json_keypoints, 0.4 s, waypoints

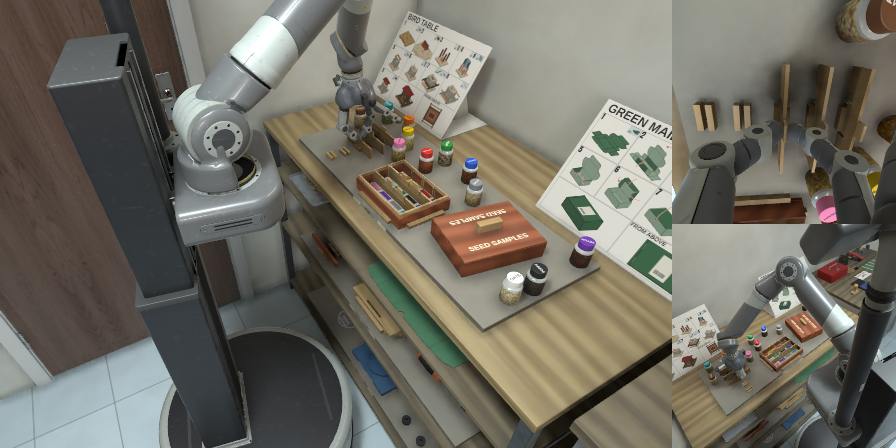R 462 386 919, 10 2 -99, 97 23 10, 1, tips 0 -13 176, 30 120 161, 0 12 178, -30 125 157. Base. Camera 81 -791 1633, 19 73 -65, 96 -27 -3
{"arm": {"points": [449.4, 383.0, 1038.1, 451.3, 383.4, 917.7, 471.7, 388.2, 919.8], "thumb": [0.0, -12.7, 176.1], "index": [30.3, 120.0, 161.1], "middle": [0.0, 11.6, 178.5], "ring": [-30.3, 124.6, 157.2]}, "base": [0.0, 0.0, 0.000]}

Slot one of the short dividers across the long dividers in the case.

{"arm": {"points": [449.6, 383.1, 1046.9, 452.0, 383.7, 926.5, 471.3, 388.2, 928.6], "thumb": [0.0, -2.2, 170.7], "index": [30.3, 112.5, 166.5], "middle": [0.0, -5.5, 170.1], "ring": [-30.3, 113.8, 165.8]}}
